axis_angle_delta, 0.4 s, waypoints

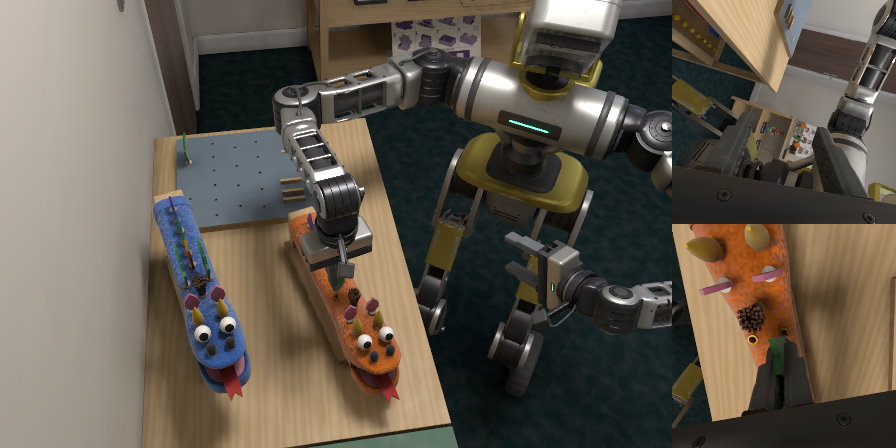R 503 -209 181, 0 0 -100, 76 -65 0, 4. L 329 57 202, -44 -84 -31, -15 -27 95, 56. Base. Camera 1109 83 1107, -59 -28 -76, -44 90 1

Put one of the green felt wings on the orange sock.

right position: 0.0 -0.1 -3.4; rotation: 0.85 -0.46 0.25 0.1; gripper: 0.0
left position: 0.0 0.0 0.0
base: 0.0 0.0 0.0
